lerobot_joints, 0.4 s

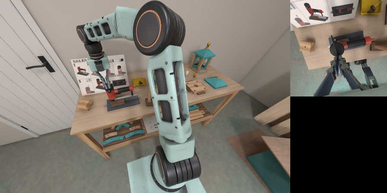R joints 4 29 39 81 -18 76 -148, 517 199 227, 0 1 -100, 6 -100 -1, 3. Torso joints 282. Base. Camera -4 111 619, 66 -20 -72, -30 -96 0
{"j1.pos": 4.5, "j2.pos": 29.0, "j3.pos": 38.9, "j4.pos": 81.2, "j5.pos": -17.8, "j6.pos": 76.2, "j7.pos": -148.1, "grip.pos": 2, "t1.pos": 281.8, "forward.pos": 0.0, "left.pos": 0.0, "turn_left.pos": 0.0}

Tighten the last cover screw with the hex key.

{"j1.pos": -1.5, "j2.pos": 26.3, "j3.pos": 28.9, "j4.pos": 82.3, "j5.pos": -12.4, "j6.pos": 74.3, "j7.pos": -102.9, "grip.pos": 0, "t1.pos": 281.7, "forward.pos": 0.0, "left.pos": 0.1, "turn_left.pos": 0.0}
